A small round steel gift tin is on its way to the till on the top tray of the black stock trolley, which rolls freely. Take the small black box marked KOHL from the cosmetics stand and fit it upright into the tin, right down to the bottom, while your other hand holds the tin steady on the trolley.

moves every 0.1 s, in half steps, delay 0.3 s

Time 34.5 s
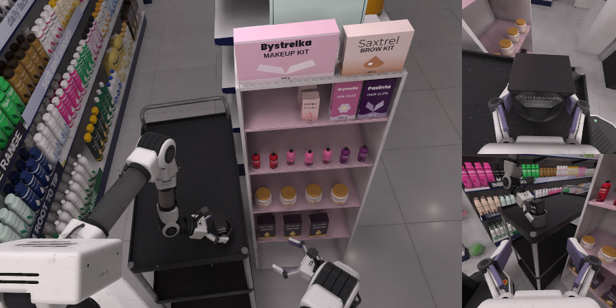C550 R514789380418518555555500583096e536710320 L457806419577559524530500405079e421697421

L447498561500482502500
L462504544500488500500
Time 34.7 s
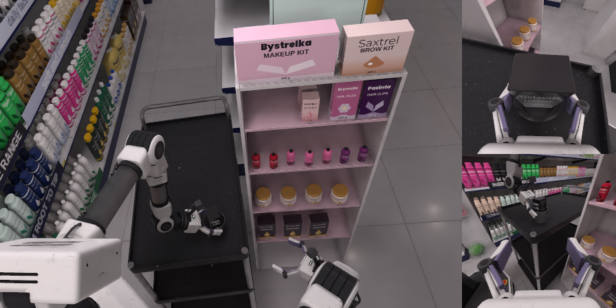C550 R514789380418518555555500583096e536710320 L453806425576559529536500407079e413697424

L477508525
L490506508
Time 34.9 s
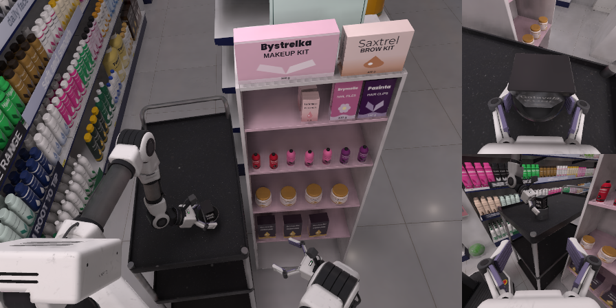C550 R514789380418518555555500583096e536710320 L446806433573559534542500409079e407696425

L498502502502498502500
hold
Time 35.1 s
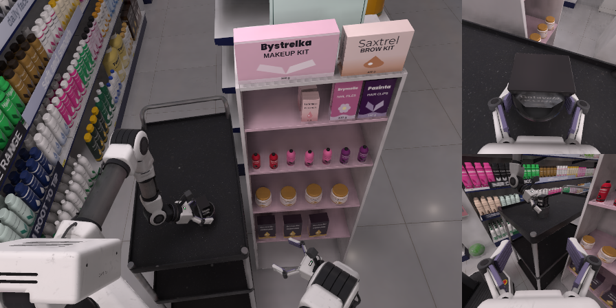C550 R514789380418518555555500583096e536710320 L444807435573559535544500410079e404697425

hold
hold
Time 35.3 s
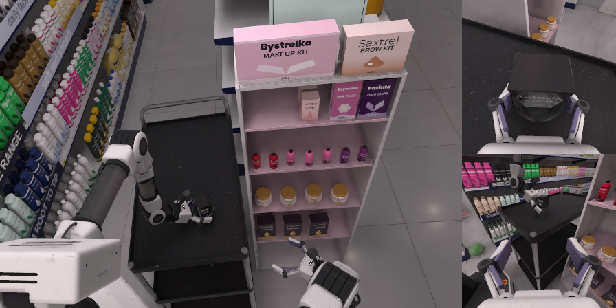C550 R514789380418518555555500583096e536710320 L444807435573559535544500410079e404697425

L500498498500500500500
hold
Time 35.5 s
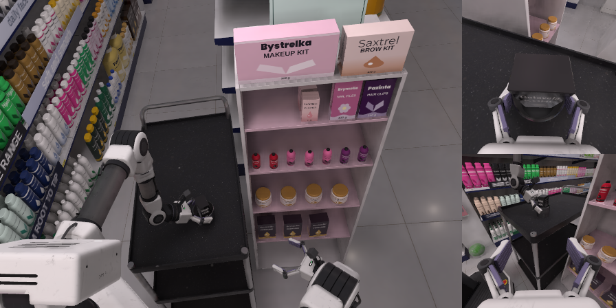C550 R514789380418517555555500583096e536710320 L444807435572559536544500410079e404697425

hold
hold
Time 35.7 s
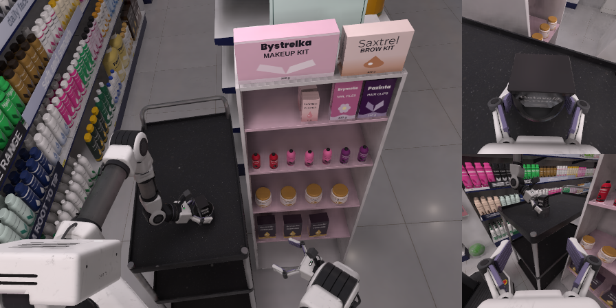C550 R514789380418518555555500583096e536710320 L444807435573559536544500410079e404697425

L500496496
hold
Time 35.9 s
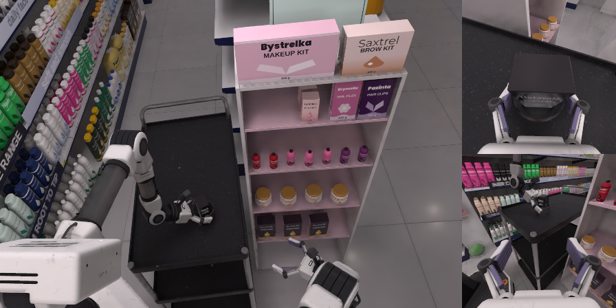C550 R514789380418518555555500583096e536710320 L444807435572559536545500410079e404697425

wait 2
L500496498500500500517
L500498498
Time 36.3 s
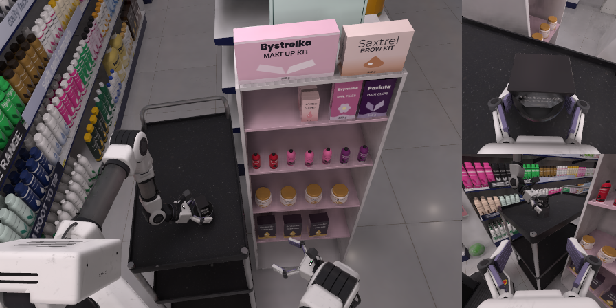C550 R514789380418518555555500583096e536710320 L444807435572559536544500410079e404697425

hold
hold
hold
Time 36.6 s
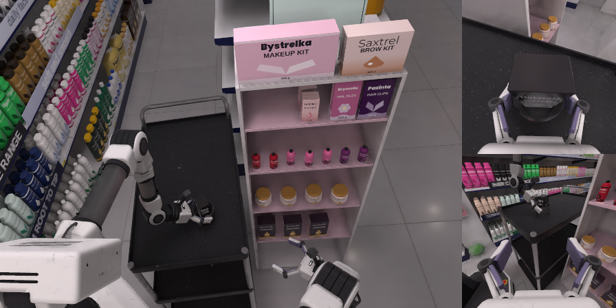C550 R514789380418518555555500583096e536710320 L444807435572559536544500410088e404697426

L492494492
L477490485
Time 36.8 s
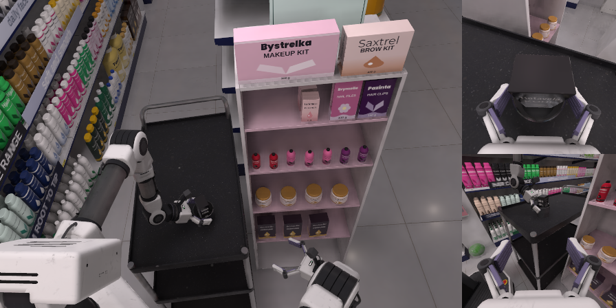C550 R514789380418518555555500583096e536710320 L444807435572559536544500410096e404697425

L457480476500498502500
L438468469
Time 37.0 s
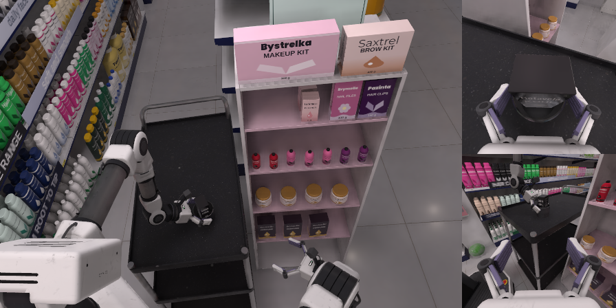C550 R514789380418518555555500583096e536710320 L443807435572559536544500410096e403697426

L434454469496490506500
L443440473491482512500
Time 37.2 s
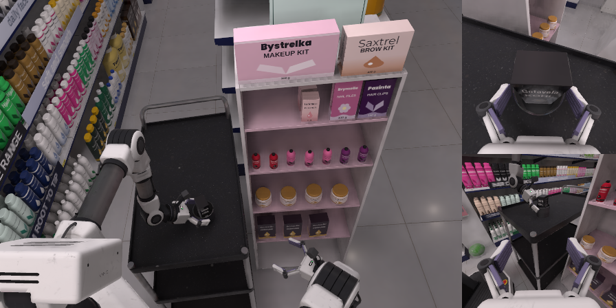C550 R514789380418517555555500583096e536710320 L439805432572560536545500411096e398696426

L461434480485474519500
L477436485483472521500
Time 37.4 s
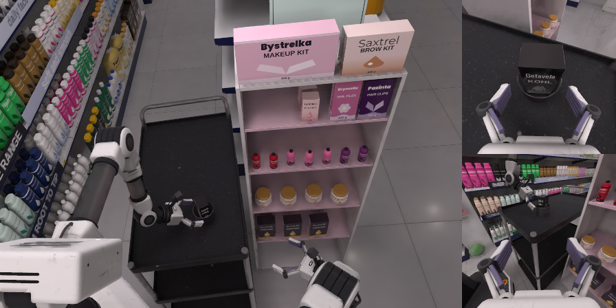C550 R514789380418517555555500583096e536710320 L433802430570561537547500412096e387692427

L485438489481472521500
L488438491481472521500
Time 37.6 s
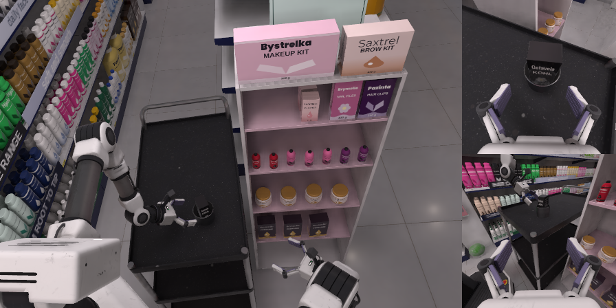C550 R514789380418517555555500583096e536710320 L428794428561568541557499418096e376685425

L488438491481470521500
L486438493483470521500
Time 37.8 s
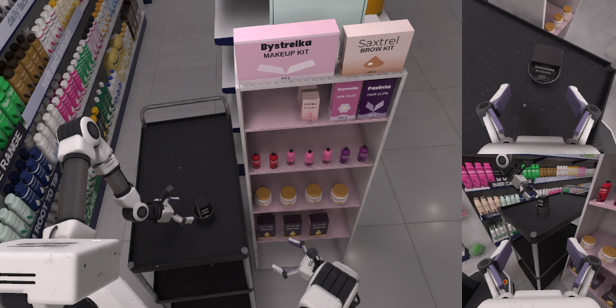C550 R514789380418517555555500583096e536710320 L427788427552575542564498423096e370679423

L488444493485474519500
L490456492489480515500
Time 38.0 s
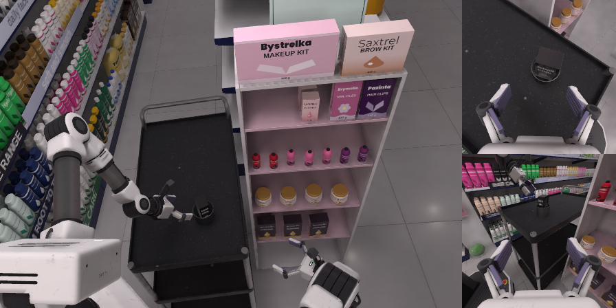C550 R514789380418517555555500583096e536710320 L426784427545579542570498428096e365673421

L494472494492486510500
L496484498
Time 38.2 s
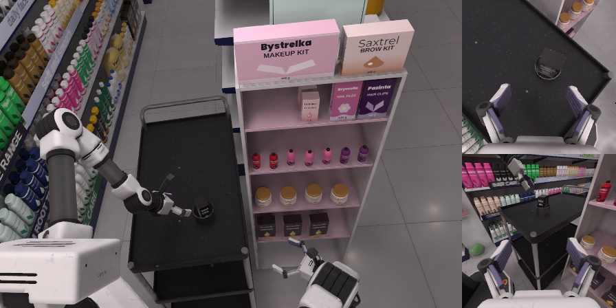C550 R514789380418517554555500583096e536710320 L425778426536584541576499435096e364667419

hold
L498496498500498500500
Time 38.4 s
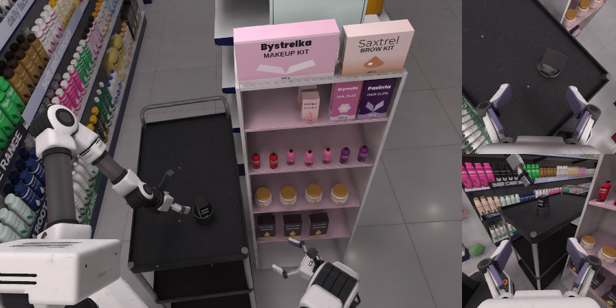C550 R514789380418517555555500583096e536710320 L424775426531586540579500439096e365664419

hold
hold
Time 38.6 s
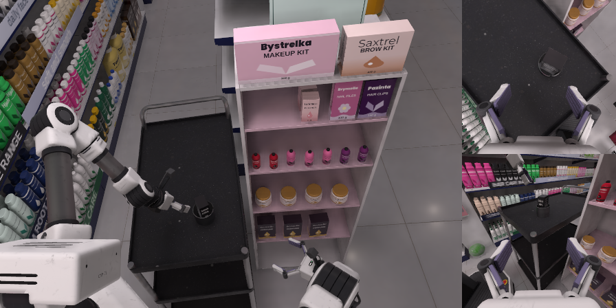C550 R514789380418517555555500583096e536710320 L424775426530587540580500440096e365663418

hold
hold
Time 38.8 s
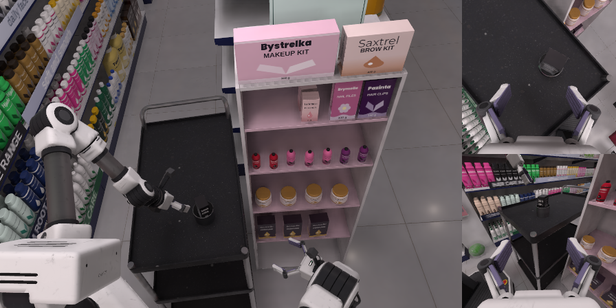C550 R514789380418518555555500583096e536710320 L424775426530587540580500440096e365663418

hold
hold
hold
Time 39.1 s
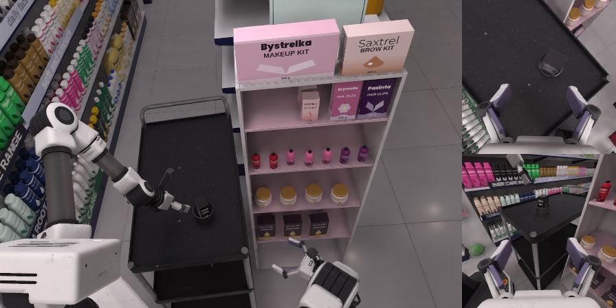C550 R514789380418518555555500583096e536710320 L424775426530587540580500440096e365663418

hold
hold
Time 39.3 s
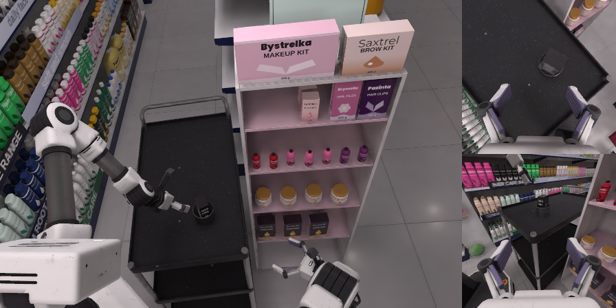C550 R514789380418518555555500583096e536710320 L424775426530587540580500440096e365663418

hold
hold
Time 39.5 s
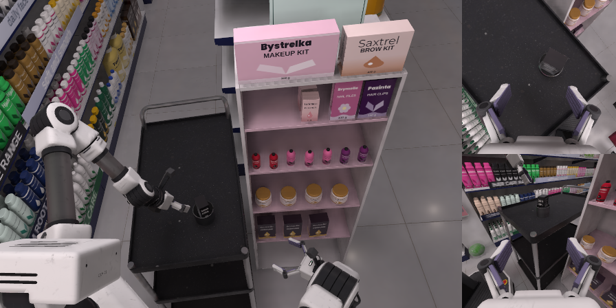C550 R514789380418518555555500583096e536710320 L424775426530587540580500440096e365663418

hold
hold
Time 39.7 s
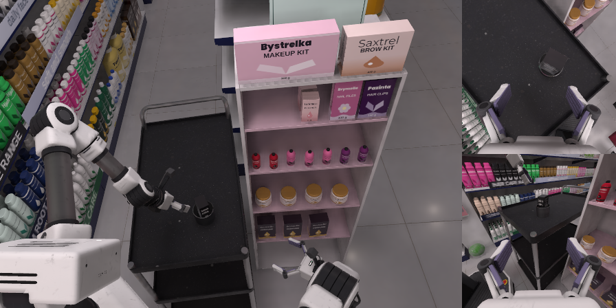C550 R514789380418518555555500583096e536710320 L424775426530587540580500440096e365663418

done
